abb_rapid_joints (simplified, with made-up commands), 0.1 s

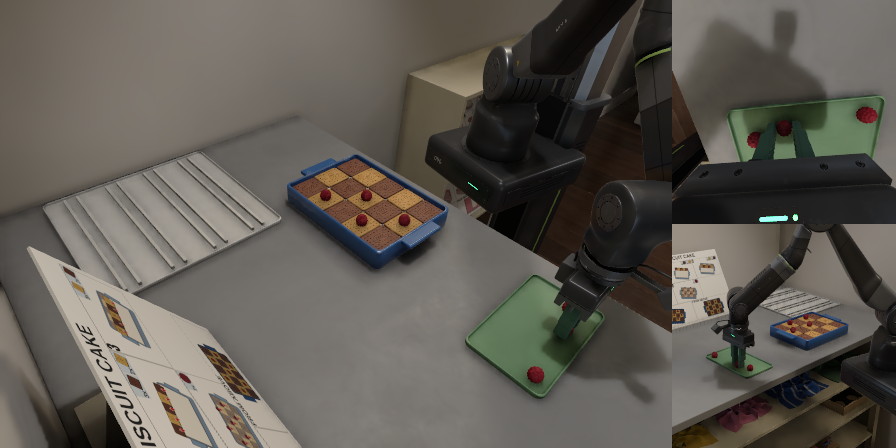R joints -65 50 85 0 46 -38, 339 441 872, 0 0 -100, 98 21 0, 23. Torso joints 487. Base. Camera 885 628 1419, -40 -66 -64, -87 49 4
MoveAbsJ [-64.7,49.6,84.9,0.3,45.6,-37.8], v10, fine, tool0;
g_MoveTo 23.2;
Set_torso [487.4];
Set_base [0.0,0.0,0.0];

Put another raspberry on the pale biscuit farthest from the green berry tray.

g_MoveTo 20.2;
Set_base [0.1,0.0,0.0];
